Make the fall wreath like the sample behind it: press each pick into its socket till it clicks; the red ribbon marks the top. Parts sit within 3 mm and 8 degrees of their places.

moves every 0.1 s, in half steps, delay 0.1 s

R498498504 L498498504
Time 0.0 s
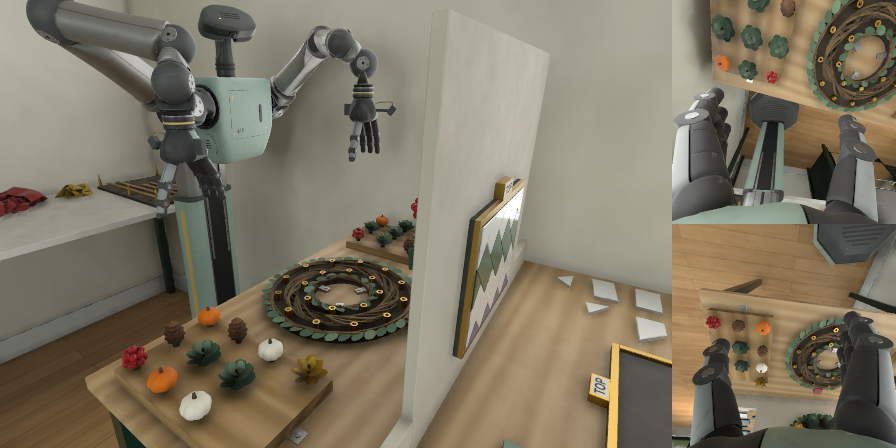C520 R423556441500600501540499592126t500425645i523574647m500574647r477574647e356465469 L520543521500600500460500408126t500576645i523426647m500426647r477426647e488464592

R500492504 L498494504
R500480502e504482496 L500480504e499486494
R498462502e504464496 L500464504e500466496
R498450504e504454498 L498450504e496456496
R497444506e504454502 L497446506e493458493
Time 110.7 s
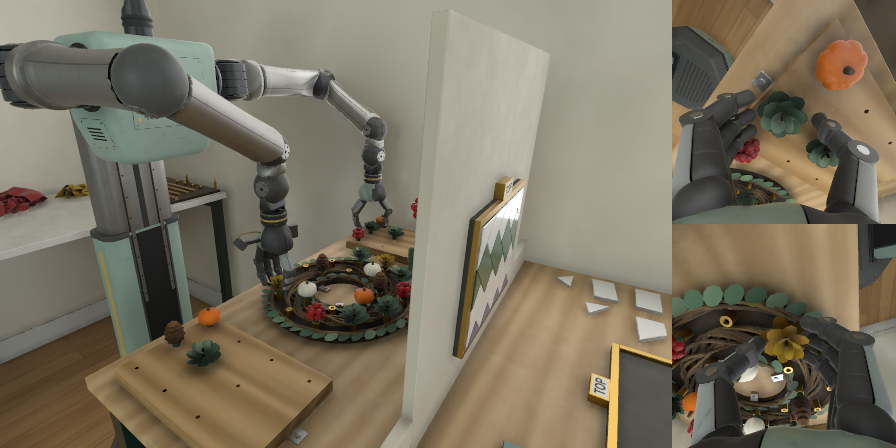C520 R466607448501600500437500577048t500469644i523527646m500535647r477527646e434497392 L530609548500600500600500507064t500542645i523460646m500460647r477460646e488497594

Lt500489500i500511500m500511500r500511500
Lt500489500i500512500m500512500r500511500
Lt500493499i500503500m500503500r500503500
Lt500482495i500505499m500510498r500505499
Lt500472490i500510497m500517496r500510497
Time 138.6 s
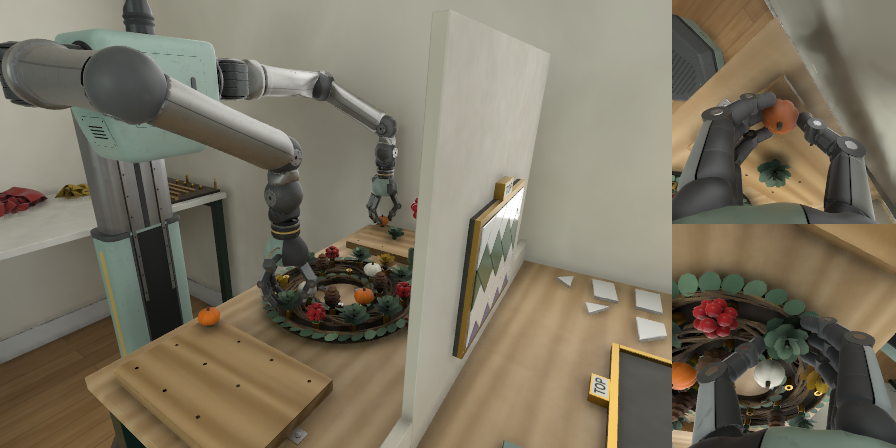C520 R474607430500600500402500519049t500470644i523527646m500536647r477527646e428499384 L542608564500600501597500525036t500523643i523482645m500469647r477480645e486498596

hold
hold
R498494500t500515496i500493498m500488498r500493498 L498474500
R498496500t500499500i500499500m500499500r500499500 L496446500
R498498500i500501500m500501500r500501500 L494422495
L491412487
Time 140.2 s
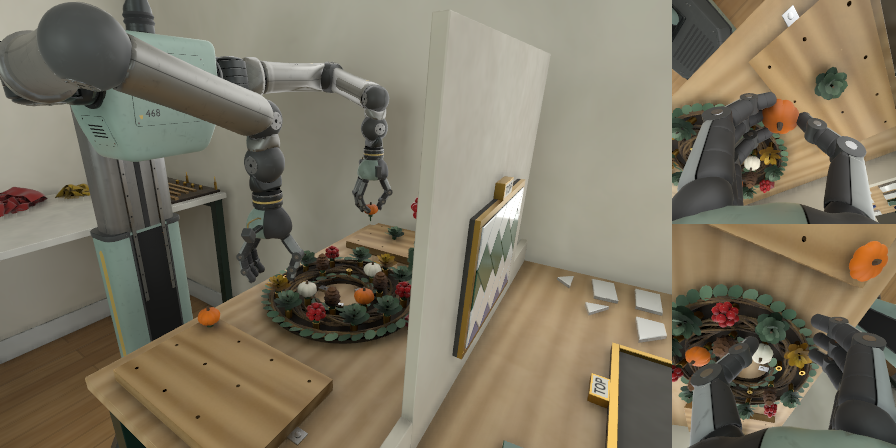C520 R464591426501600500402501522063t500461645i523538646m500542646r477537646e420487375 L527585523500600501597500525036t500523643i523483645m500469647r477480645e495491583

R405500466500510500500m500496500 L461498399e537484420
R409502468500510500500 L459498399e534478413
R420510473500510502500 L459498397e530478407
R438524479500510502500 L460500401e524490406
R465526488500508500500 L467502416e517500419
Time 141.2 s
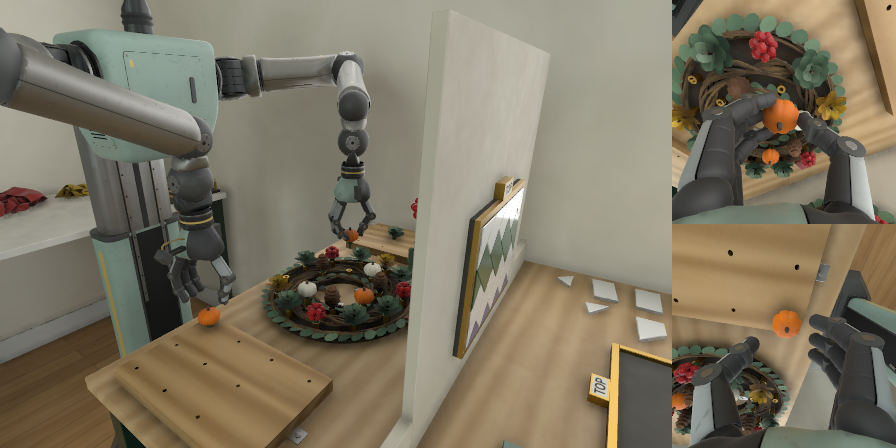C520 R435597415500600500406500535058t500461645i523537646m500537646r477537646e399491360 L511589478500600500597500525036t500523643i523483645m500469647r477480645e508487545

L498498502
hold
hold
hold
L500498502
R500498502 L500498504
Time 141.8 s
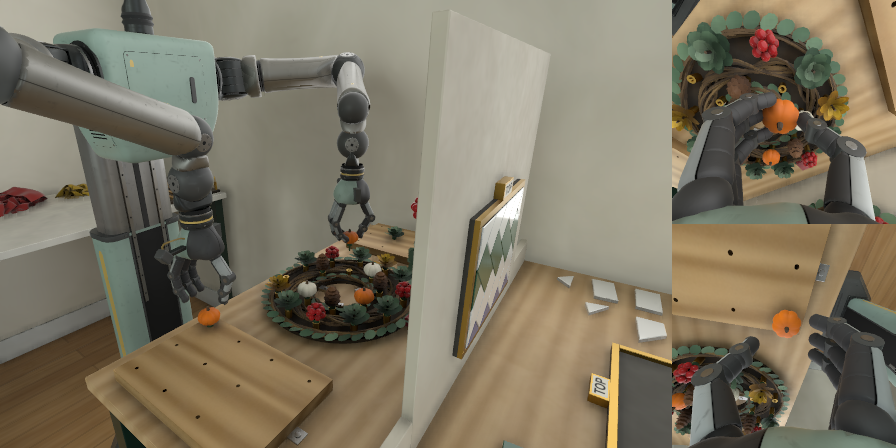C520 R435597415500600500406500535058t500461645i523537646m500537646r477537646e400491360 L511589478500600500597500525036t500523643i523483645m500470647r477480645e508488545

hold
hold
hold
R498520500 L498534500
R498540500 L498566500
R498546502 L498566502
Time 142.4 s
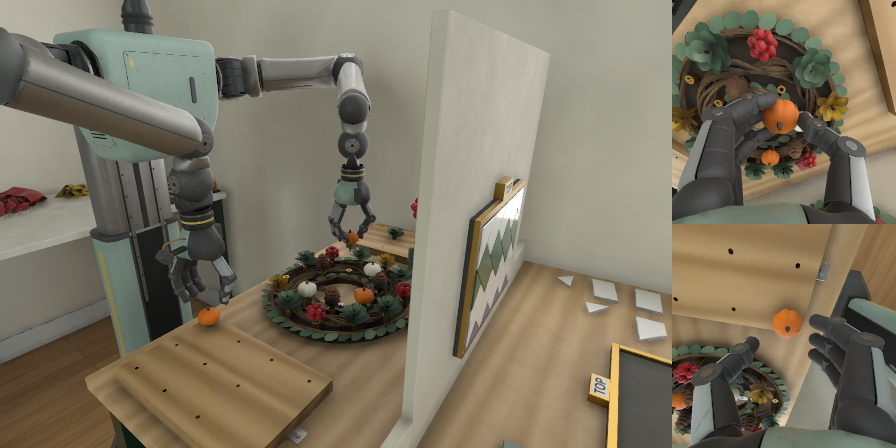C520 R435598415500600500406500535058t500461645i523537646m500537646r477537646e400493360 L511592478500600500597500525036t500523643i523483645m500470647r477480645e508489544

R500540500 L500550500
R498528502 L498534500
R496516502 L496520502
L498508502
Lt500476491m500528491
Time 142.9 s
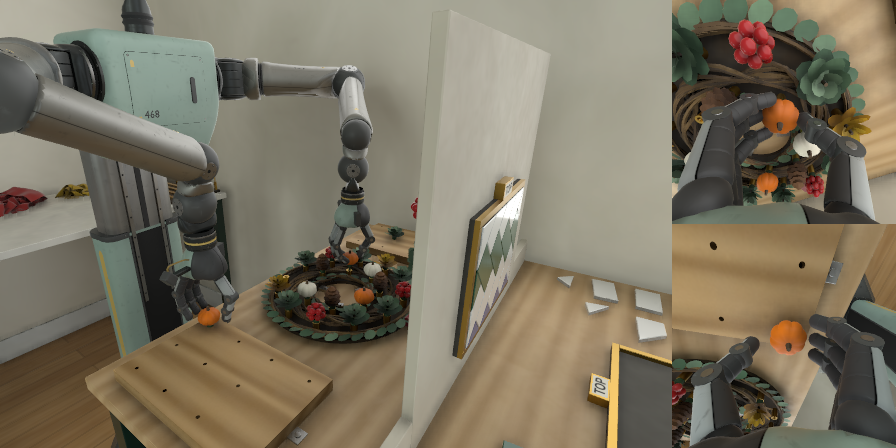C520 R435608415500600500406500535058t500461645i523537646m500537646r477537646e401499361 L511605478499600500597500525036t500523643i523483645m500470647r477480645e508497542

L500500502500500498500
hold
hold
L498514500
Rt500502500i500498500m500499500r500498500 L498528500
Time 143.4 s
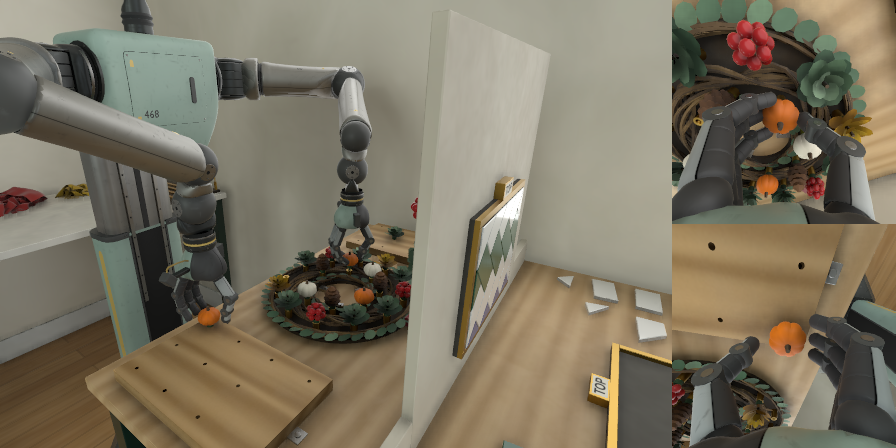C520 R435608415500600500406500535058t500461645i523537646m500537646r477537646e401499361 L511605478500600500597500525036t500524644i523483645m500470647r477481645e508497542

Rt500505500i500495500m500495500r500495500 L500522502
Rt500508500i500492500m500492500r500492500 Lt500474488i500508497m500522494r500510497
Rt500511500i500490500m500489500r500490500
Rt500512500i500488500m500488500r500488500
Rt500506500i500497500m500496500r500496500
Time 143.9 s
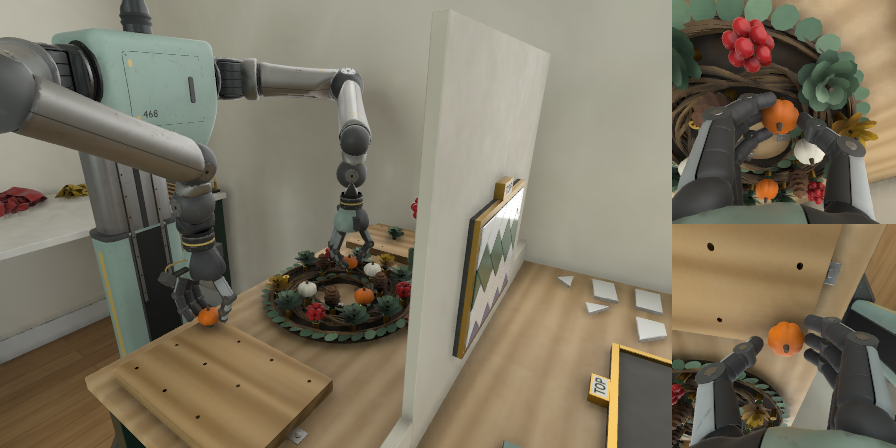C520 R435608415500600500406500535045t500468645i523530646m500530646r477530646e401499361 L511608478500600500597500525036t500523643i523483644m500469647r477480645e508499541

Rt500507498i500498499m500497499r500498499
Rt500518494i500494498m500489497r500494498
Rt500528488i500487496m500483495r500488496
Rt500525489m500481494
Rt500526489i500489497m500473492r500487497 L498510502
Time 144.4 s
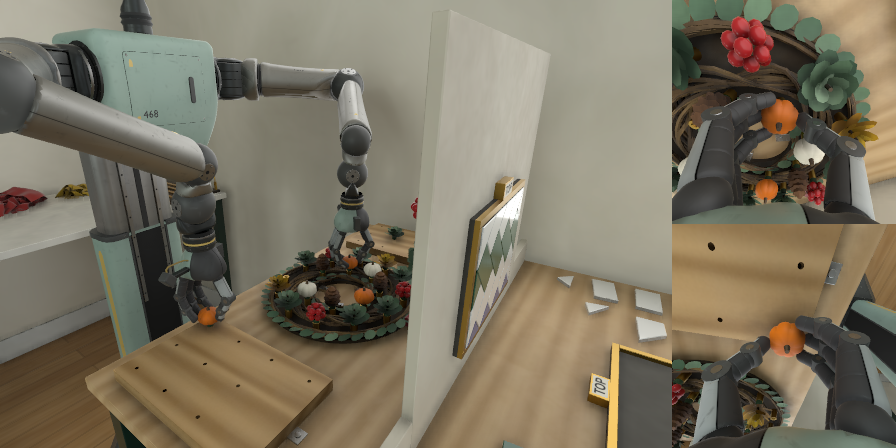C520 R435608415500600500406500535037t500477644i523520645m500531647r477521645e401499361 L511608478500600500597500525036t500522643i523482644m500468647r477480645e508499541

Rt500525490m500472492 L498502502
L498492502
Rr500489496 L498492502
R498498502
hold
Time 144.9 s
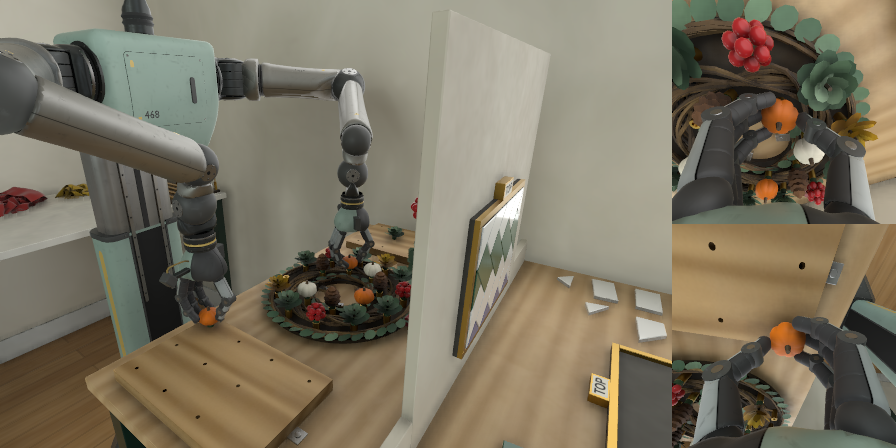C520 R435608415500600500406500535036t500477644i523518645m500530647r477519645e401499361 L511608478500600500597500525036t500522643i523482644m500468647r477480645e508499542

hold
hold
R498478502 L498496500t500481492i500506498m500518496r500508497e501492490
R498456502 L498498500t500493498i500502499m500506499r500503499
R500436502e498456498 Lt500501500i500499500m500499500r500499500
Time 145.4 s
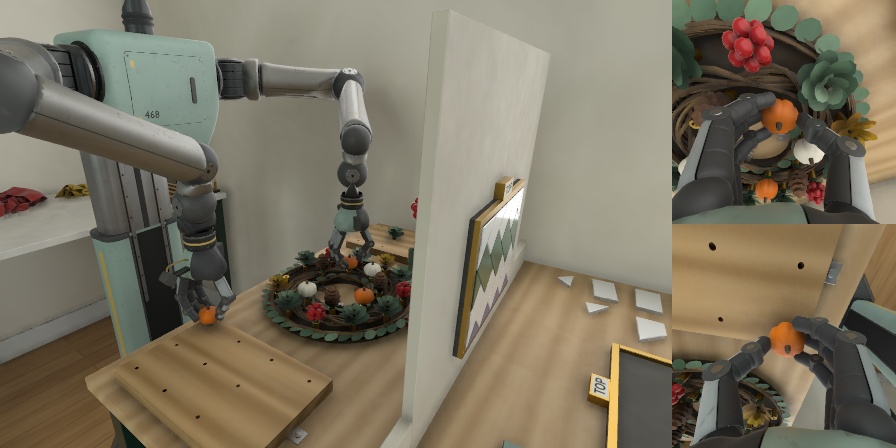C520 R435606415500600500406500535036t500477644i523518645m500530647r477519645e401498361 L511608478500600500597500525036t500522643i523482644m500468647r477480645e508498541

R504426504e498450500
R518426518e515450510 Li500499500r500499500
R533434534 L498494502t500501500i500499500m500499500r500499500
R551454550 L500476502t500502500i500497500m500497500r500497500
R560480559 L500452504t500508501i500489501m500493500r500490501
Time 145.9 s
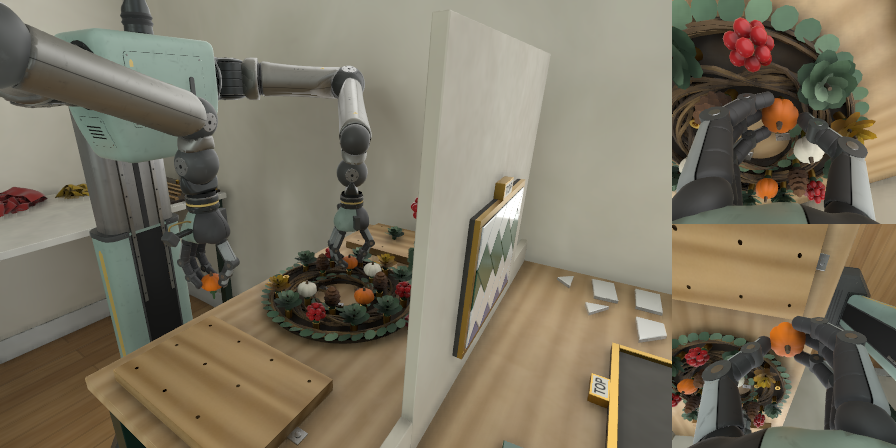C520 R439588419501600500406501535036t500477644i523518645m500530647r477519645e404486363 L511607478500600500597500525041t500525643i523480645m500466647r477478645e508497541

R564492563 L505432511t500512501i500485502m500492500r500486501
R564496563 L514426524t500504501i500494501m500501499r500496501
R564498563e566496563 L531444552t500504501i500496501m500501500r500497501
R563498565e564478573 L548468576t500505500i500495500m500498499r500496500
R564498563e556480573 L557490589t500509500i500491500m500493500r500492500
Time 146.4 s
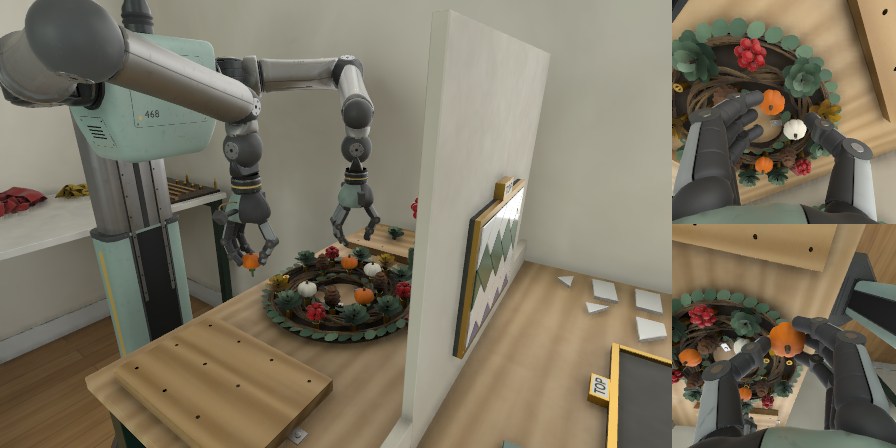C520 R457585436500600500406500535036t500477644i523518645m500530647r477519645e423485378 L515592484501600500597500525053t500533645i523469646m500462647r477468647e507489550

R566498563e551494570 L558496591t500509500i500492500r500492500
R564500561 L558498591i500494500
R562500559 L559496587m500499500
R551504550 L555498586m500501500
R538508538 L555498586m500503500
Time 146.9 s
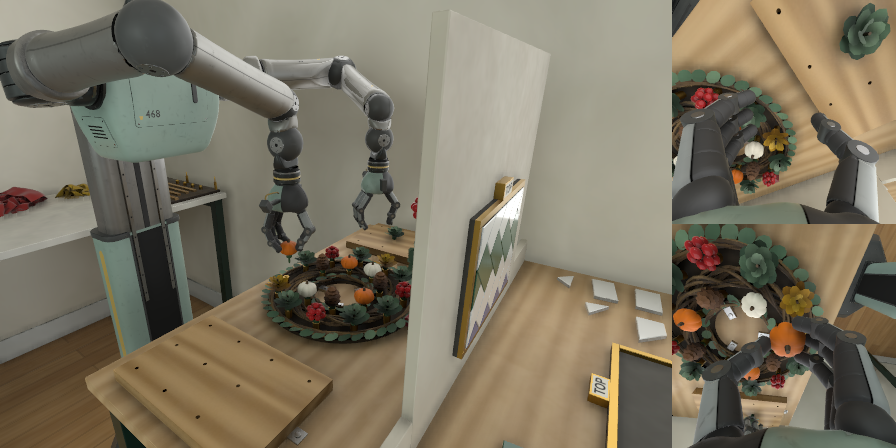C520 R475585453500600500406500535036t500477644i523518645m500530647r477519645e436483398 L531591508500600500597500525068t500542645i523460646m500456647r477460647e502488569

R525514525 L557498587e487498531
R513516511 L555500584e490496521
R502510504 L545510569
R498502500 L533520552
L519526530
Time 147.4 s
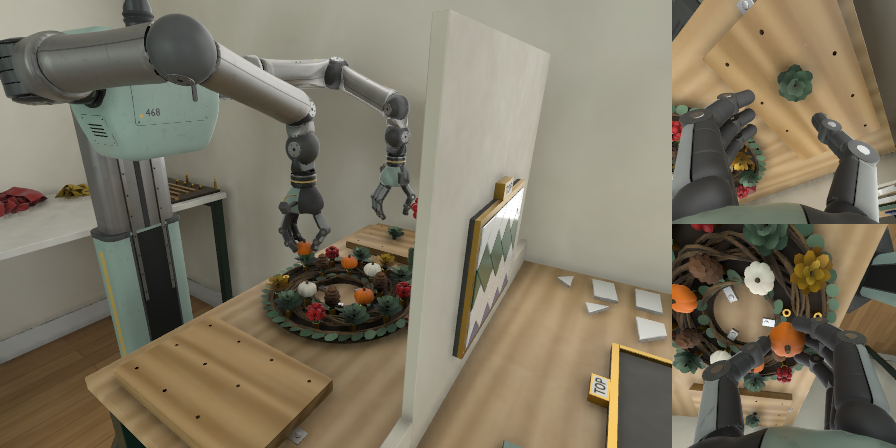C520 R481589460500600500406500535036t500477644i523518645m500530647r477519645e440486406 L546592531499600500597501525066t500542645i523459646m500458647r477459647e498489578

L506524515
Rt500525490i500492498m500472491 L500514504
hold
hold
R496498500
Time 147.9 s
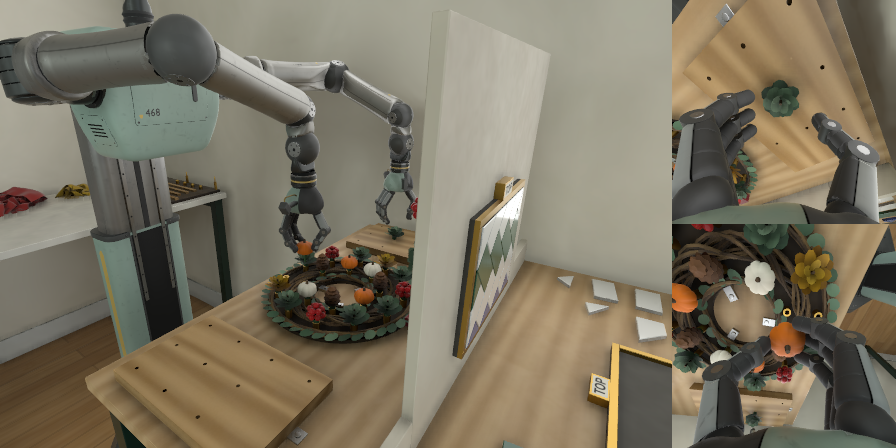C520 R482589460500600500406500535036t500476644i523518645m500530647r477518645e440486406 L549597536500600500597500525066t500543645i523459646m500458647r477459647e498491578

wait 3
R496498498 L494498497
hold
hold
R496498500
hold
R496518500 L498508500e502518496
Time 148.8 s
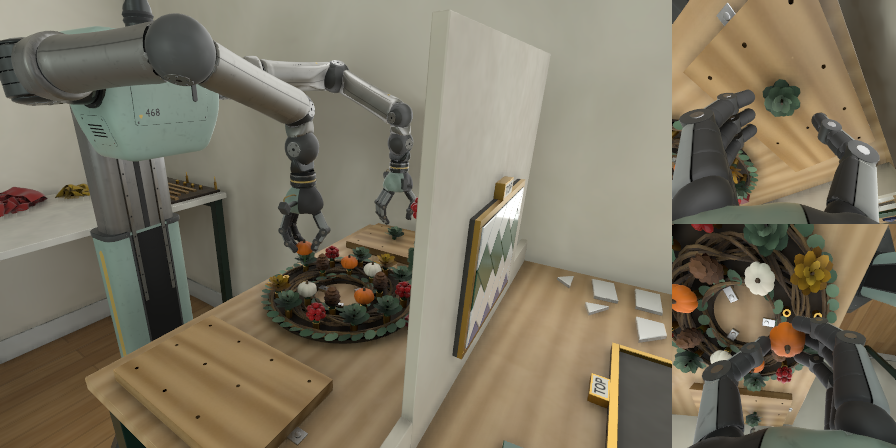C520 R481589459500600500406500535036t500476644i523518645m500530647r477518645e440486406 L549597535500600500597500525066t500543645i523459646m500458647r477459647e498491578

R496552500 L498528500e507524493
R496566500t500524491 L496542500e508524485
R498554500 L498540498e512514481
R498540500 L496534500
R496528498 L496520500
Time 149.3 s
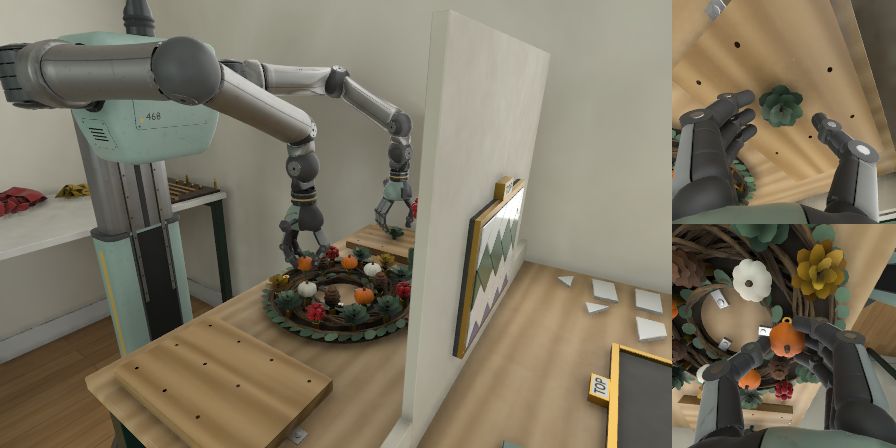C520 R481601460500600500406500535036t500476644i523518645m500530647r477518645e441494407 L549605535499600500597500525066t500543645i523459646m500458647r477459647e499495576

R496516500 L496510500
Rm500473490r500491497
hold
hold
R498514500
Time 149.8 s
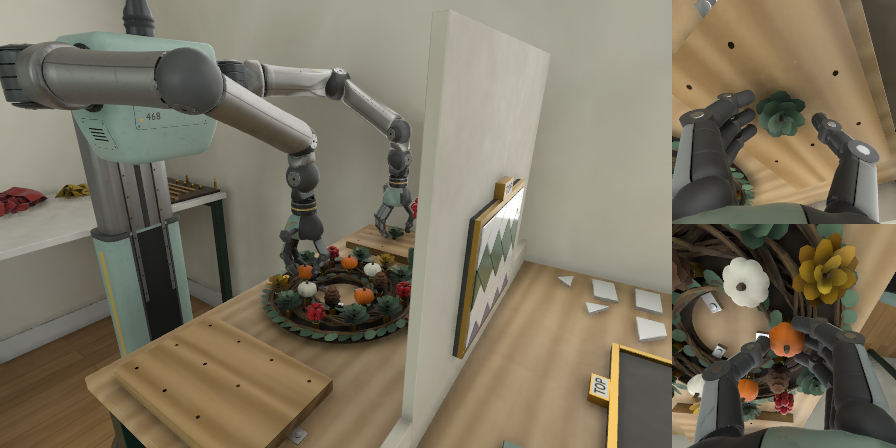C520 R481605460500600500406500535036t500476644i523517645m500529647r477518645e441497408 L549609535500600500597500525066t500543645i523459646m500458647r477459647e500496575

R496528500 Lt500498500i500502500m500502500r500502500
R496522500 Lt500495500i500505500m500505500r500505500
Rt500526488i500492497m500480495 Lt500491500i500509500m500508500r500509500
Lt500489500i500511500m500511500r500511500
Rt500527488i500491497m500478495 Lt500488500i500511500m500512500r500511500
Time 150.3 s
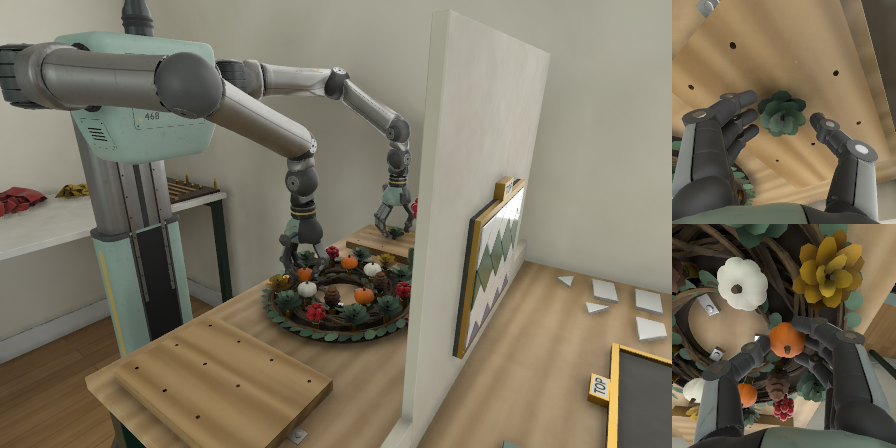C520 R481607459501600500406501535036t500477644i523517645m500530647r477518645e441499408 L548608535500600500597500525059t500539645i523463646m500462647r477463647e500496575

Lt500497500i500501500m500502500r500501500
R496512500 Lt500487497i500504499m500508498r500504499
Lt500476492i500508497m500515496r500509497
R496510500 Lt500472489i500512496m500519495r500513496
R496502500 Lt500474490i500510497m500521495
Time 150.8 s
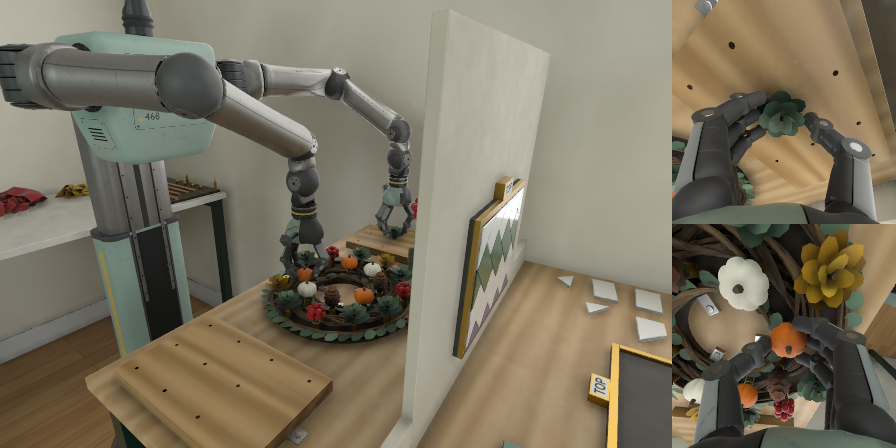C520 R481607459500600500406500535036t500478643i523518645m500531647r477519645e441499408 L548608535500600500597500525049t500531644i523472646m500464647r477471646e500497575

R496492500 Lt500471489i500514497m500525494r500516496
R496492500 Lt500472490
hold
hold
hold
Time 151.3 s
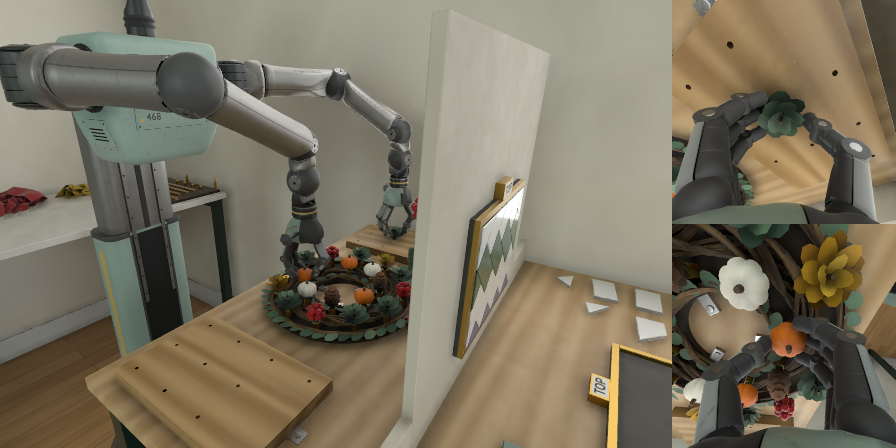C520 R481607459500600500406500535036t500478643i523519645m500531647r477519645e441498408 L549609535500600500597500525048t500530644i523473646m500464647r477473646e500497575

R496496502t500520492i500492497m500482496r500492497 L496472500
R496500502t500507498i500497499m500494499r500497499 L496446500
Rt500499500i500501500m500501500r500501500 L492422497
L485414490
Ri500501500m500501500r500501500 L463422470
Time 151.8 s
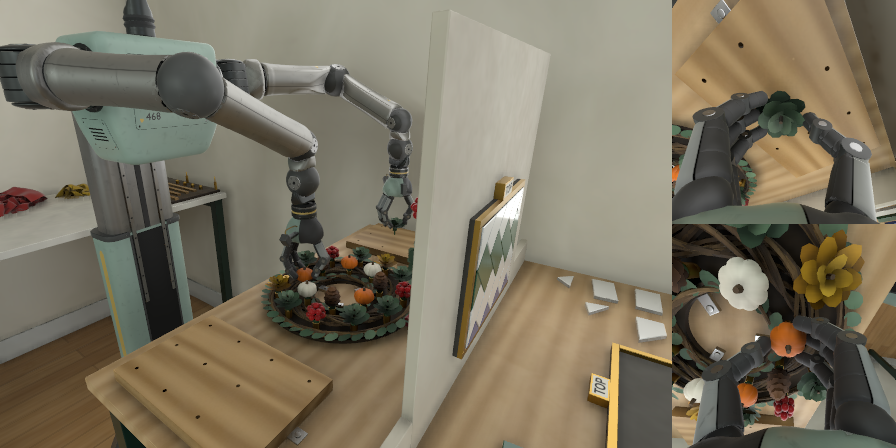C520 R481607459500600500406500535039t500476644i523519645m500532647r477520645e441498408 L548599535500600500597500525048t500530644i523473646m500465647r477473646e498493578

R498494500t500500499i500502500m500501500r500501500 L439442451
R498474500t500498500i500504500m500503500r500504500 L422466437
R496450498t500493500i500511500m500506499r500511500 L417486433e508488485
R489430487t500488501i500515501m500508499r500515501 L413498430
R479426472t500496501i500506501m500499499r500505501 L411498428
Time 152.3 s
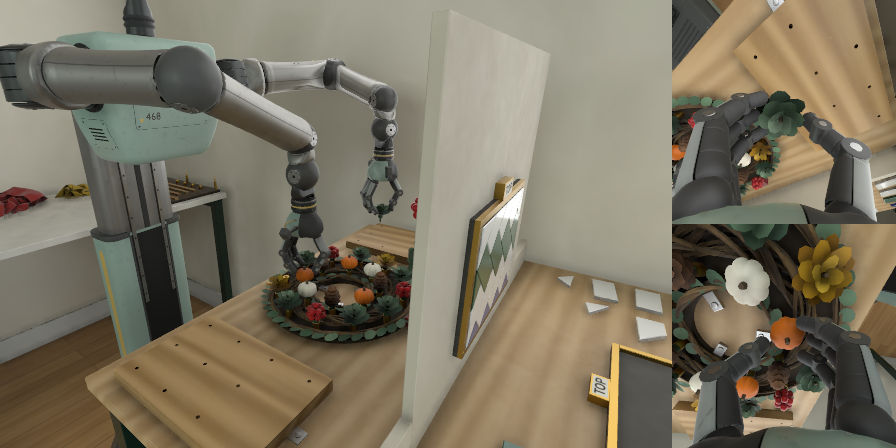C520 R481602459500600500406500535045t500473643i523524645m500536647r477524645e441495407 L533586522500600500597500525048t500530644i523473646m500465647r477473646e497488580

R460448445t500496501i500504501m500500499r500503501 L411498428
R442472421t500495501i500504500m500502500r500504500e458472423 L413498428
R435486412t500491500i500508500m500508500r500508500e449478418 L413500430
R434488408t500489500i500511500m500510500r500511500e441482417 L411498428
R433490410t500488500i500512500m500511500r500512500e436484423 L413498430
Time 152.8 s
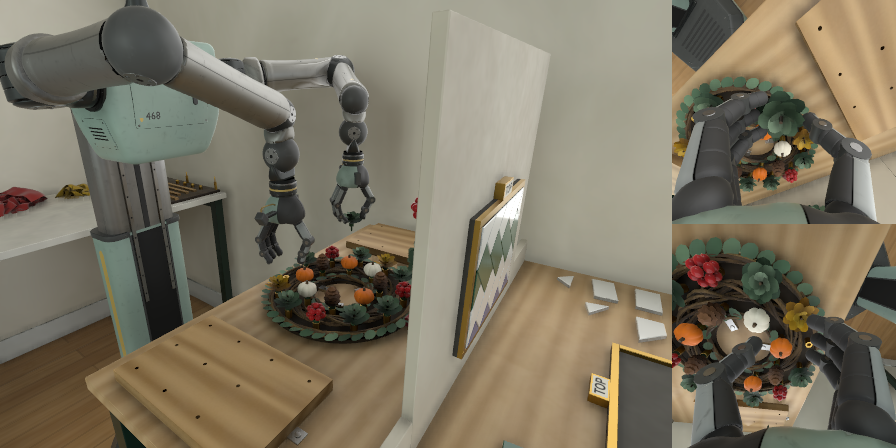C520 R470590443501600500406501535059t500464645i523535646m500540646r477535646e431485389 L510586502501600500597499525048t500530644i523473646m500465647r477473646e502487569

R433486410t500487500i500512500m500511500r500512500e430486426 L413498430
R433488412m500507500e423490427 L413500432e518494409
R435488410t500494500m500503500e417490433 L413498430e513478397
R435490410m500499500e412490438 L413498430e508480392
R433490410e406490443 L415500432500500502500e502494394
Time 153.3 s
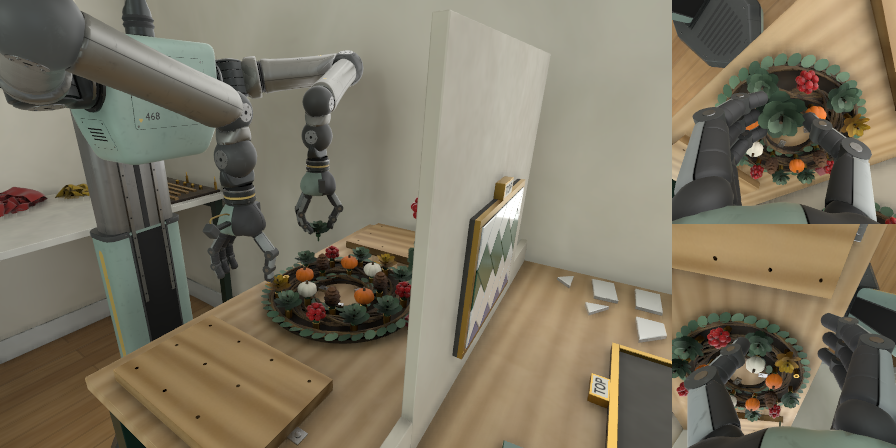C520 R453587419501600500406501535087t500449645i523550647m500553646r477550647e411482368 L487586483501600500597499525048t500530644i523473646m500465647r477473646e507485546

R435488412m500498500e401492449 L428504444
R437488415m500498500e400496457 L442508455
R446490428e413498468 L461514472
R456492441e428498478 L477518485
R466494458 L492514497r500514497
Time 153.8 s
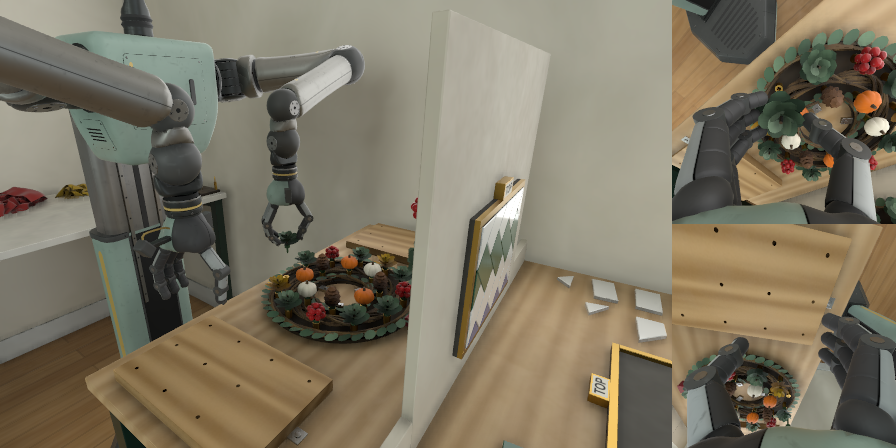C520 R437584395501600500406501535085t500448645i523550646m500551646r477550646e384480355 L470588469500600501597500525048t500530644i523473646m500465647r477473646e507486524

R481496474 L500504502
R489498489
L500498502
hold
hold
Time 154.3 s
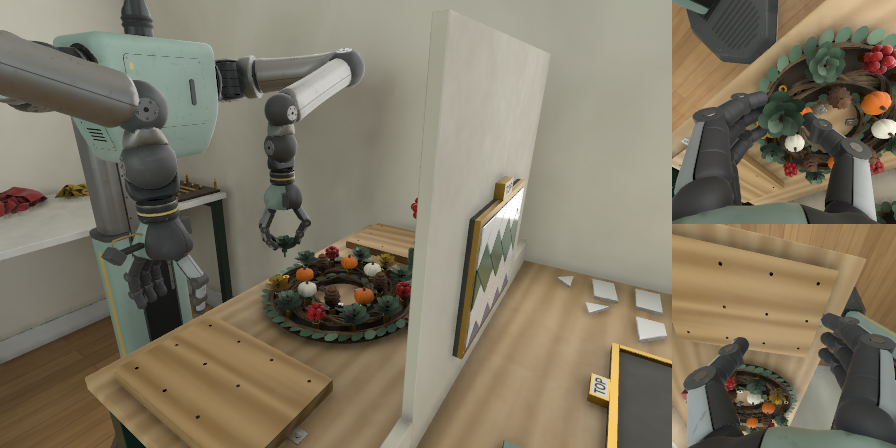C520 R431584388500600500406500535085t500448645i523550646m500551646r477550646e375480353 L469590468500600500597500525048t500530644i523473646m500465647r477473646e506487522

R500498502
Lt500473491i500513497
R502498504 L499500506
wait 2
R500498504
hold
L500504502
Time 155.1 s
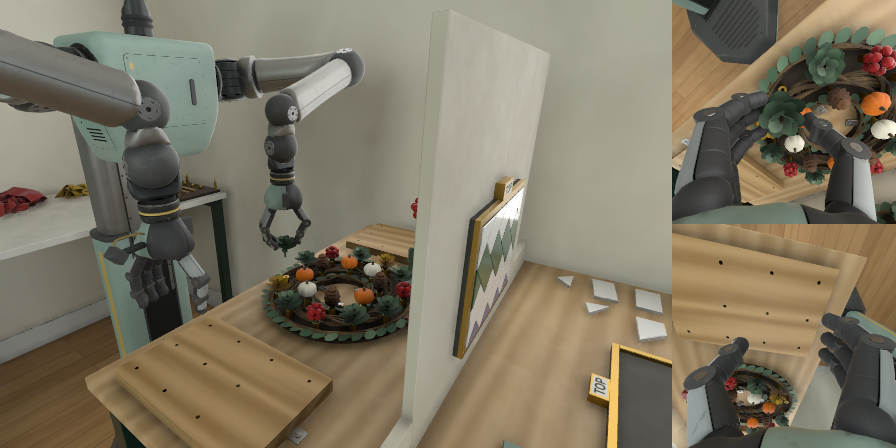C520 R432584389500600500406500535085t500448645i523550646m500551646r477550646e376480353 L469590468500600500597500525048t500531644i523474646m500465647r477473646e507487522

L500532502
L500562502
L502564504
L500548502
L500532502
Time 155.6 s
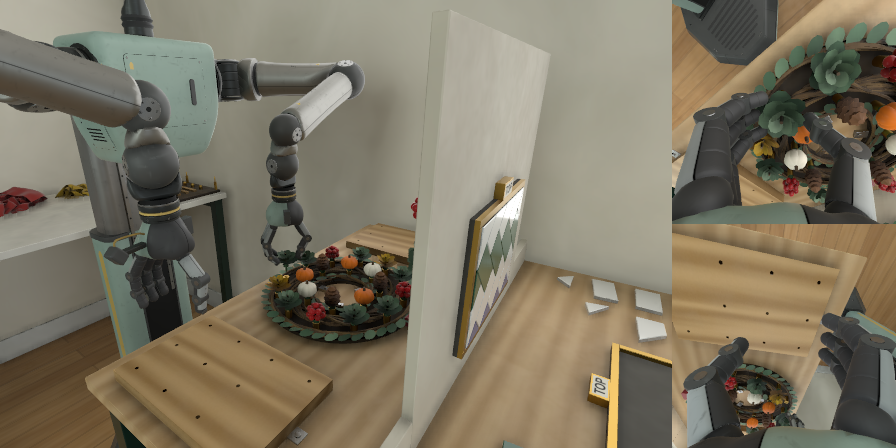C520 R432584389500600500406500535085t500448645i523550646m500551646r477550646e376480353 L469601469500600500597500525048t500531644i523474646m500465647r477473646e507495521

L498522502
L498510502
hold
hold
R500498502 L500516502
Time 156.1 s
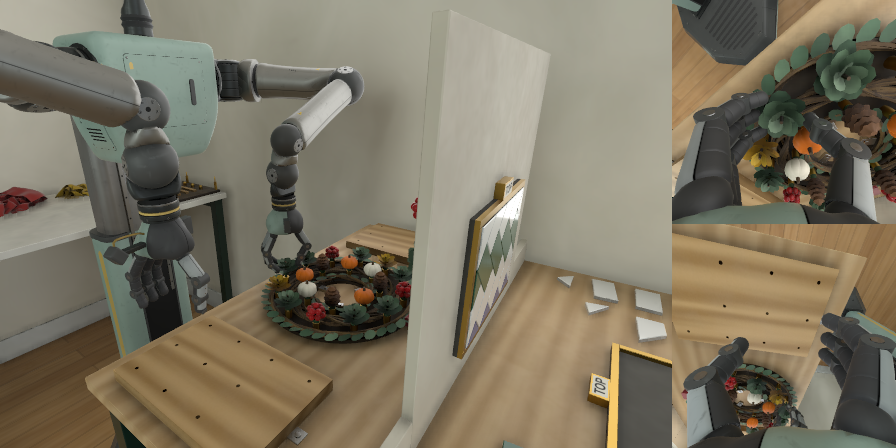C520 R432584389500600500406500535085t500448645i523550646m500551646r477550646e376480353 L469606469500600500597500525048t500531644i523474646m500465647r477473646e506499520

L500530502
L500522504
L502512504t500472490i500512497m500520496r500513496
L502504504
L502496504
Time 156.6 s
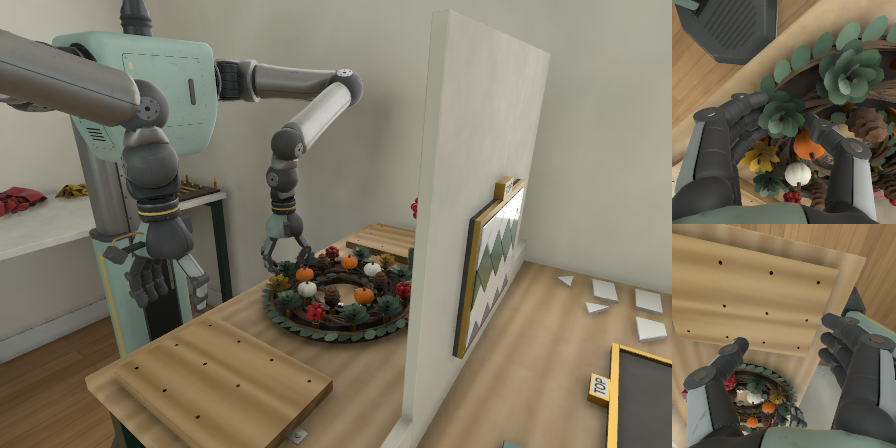C520 R432584389500600500406500535085t500448645i523550646m500551646r477550646e376480353 L469608468500600500597500525048t500530644i523474646m500465647r477473646e506500520

L502494504
hold
hold
L500498504t500485496i500507498m500511498r500507498
L502500502t500501500i500501500m500501500r500501500
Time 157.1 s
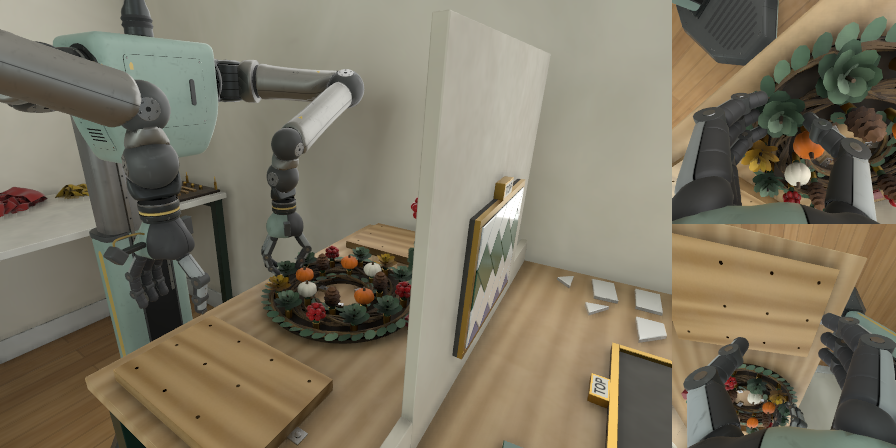C520 R432584388500600500406500535085t500448645i523550646m500551646r477550646e376480353 L469608468500600500597500525048t500530644i523473646m500464647r477473646e506500520

Li500499500m500499500r500499500
L500500504t500501500
Li500499500m500499500r500499500
L500496504t500501500
L500478504t500505500i500495500m500496500r500495500e500478498
L500456504t500510500i500488500m500492500r500489500
L503432508i500488500r500487499
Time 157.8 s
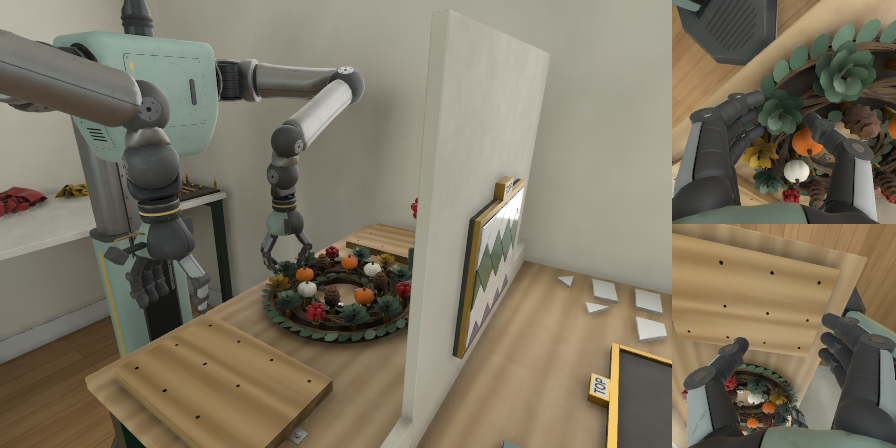C520 R432584388500600500406500535085t500448645i523550646m500551646r477550646e376480353 L469605469500600500597500525056t500534644i523469646m500460647r477467646e506499520

L510426517t500502500i500497500m500500499r500497500
L532442542t500502500i500498500m500500499r500499500
L549468566t500505501i500496501m500497500r500498501
L560482581t500509500i500492500m500492500r500493500
L560486581t500511500i500490500m500490500r500490500e494486606
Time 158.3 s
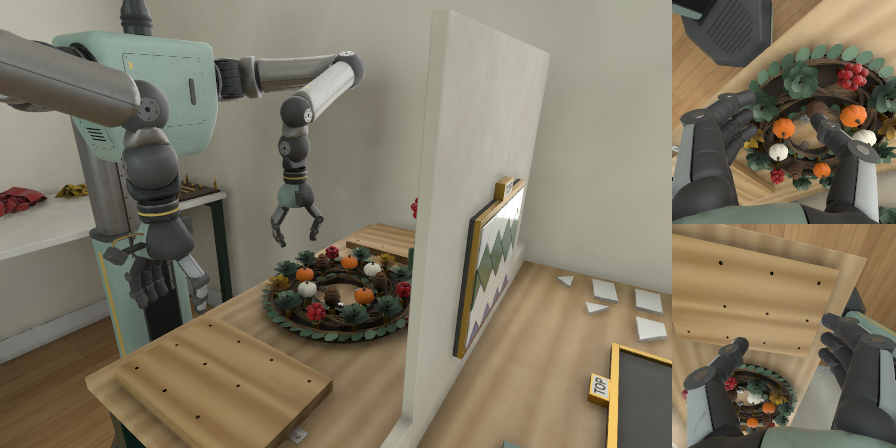C520 R432584388500600500406500535085t500448645i523550646m500551646r477550646e376480353 L477591479500600500597500525070t500542645i523459647m500455647r477459647e508488534

L560486581t500509500r500492500e487484603
L558484579i500495500m500497500
L560484579
L560486579500500498500m500502500
L560486579m500503500
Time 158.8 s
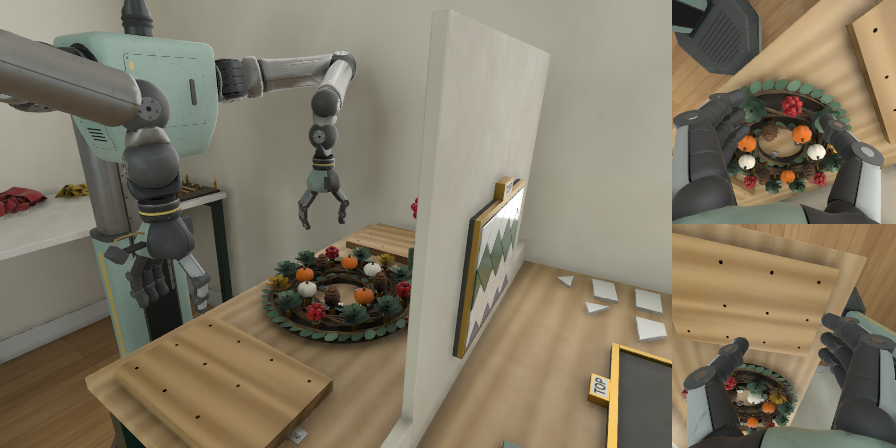C520 R432584389500600500406500535085t500448645i523550646m500551646r477550646e376480353 L494587501499600500597501525087t500552645i523450647m500447647r477450647e504485564

L558486577
L551488568e467500561
L538490554
L528492539
L517496526
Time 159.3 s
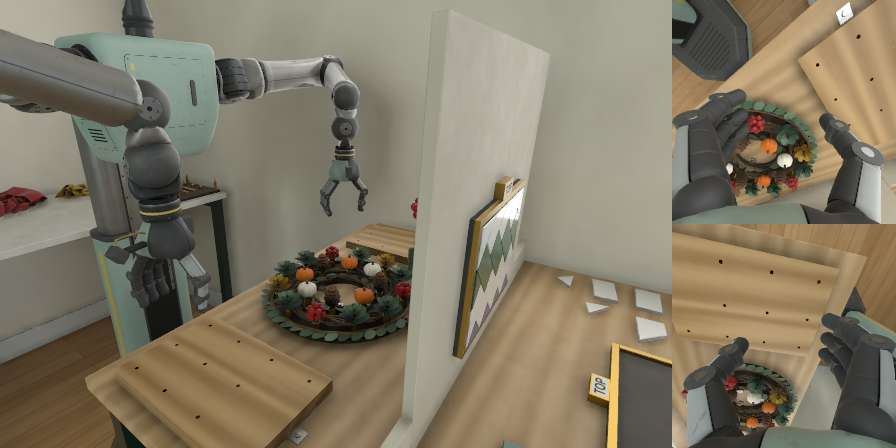C520 R432584389500600500406500535085t500448645i523550646m500551646r477550646e376480353 L507584519500600499597501525085t500552645i523450647m500449647r477450647e494487585

L509496513
hold
L498498500
hold
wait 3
L496498498
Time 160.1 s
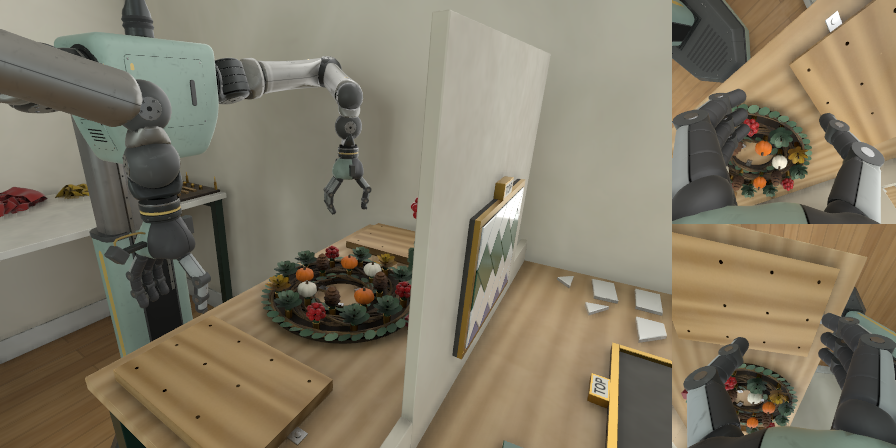C520 R432584389500600500406500535085t500448645i523550646m500551646r477550646e376480353 L509584521500600500597500525085t500552645i523450647m500449647r477450647e492487587

hold
hold
hold
hold
hold
